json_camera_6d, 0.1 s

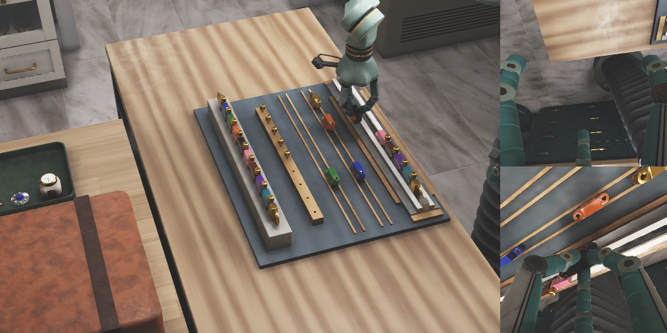R 241 -136 1865, 1 74 67, 68 -50 54, 12, tips 0 -13 146, 11 6 146, -13 8 146. L 479 58 1349, 2 74 67, -64 -51 57, 142, tips 0 82 147, 71 -41 147, -71 -41 147. Base. Camera 2136, -2 -74 -67
{"right": {"position": [0.241, -0.136, 1.865], "rotation": [-0.734, -0.450, 0.509, 0.679, -0.501, 0.536], "gripper": 0.012, "thumb": [0.000, -0.013, 0.146], "index": [0.011, 0.006, 0.146], "middle": [-0.013, 0.008, 0.146]}, "left": {"position": [0.479, 0.058, 1.349], "rotation": [-0.768, 0.443, -0.462, -0.640, -0.510, 0.575], "gripper": 0.142, "thumb": [0.000, 0.082, 0.147], "index": [0.071, -0.041, 0.147], "middle": [-0.071, -0.041, 0.147]}, "base": [0.000, 0.000, 0.000]}

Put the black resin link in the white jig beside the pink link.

{"right": {"position": [0.284, -0.128, 1.867], "rotation": [-0.733, -0.446, 0.514, 0.680, -0.505, 0.532], "gripper": 0.000, "thumb": [0.000, -0.004, 0.142], "index": [0.001, 0.001, 0.140], "middle": [-0.002, 0.001, 0.140]}, "left": {"position": [0.479, 0.058, 1.349], "rotation": [-0.768, 0.443, -0.462, -0.640, -0.510, 0.575], "gripper": 0.142, "thumb": [0.000, 0.082, 0.147], "index": [0.071, -0.041, 0.147], "middle": [-0.071, -0.041, 0.147]}, "base": [0.000, 0.000, 0.000]}
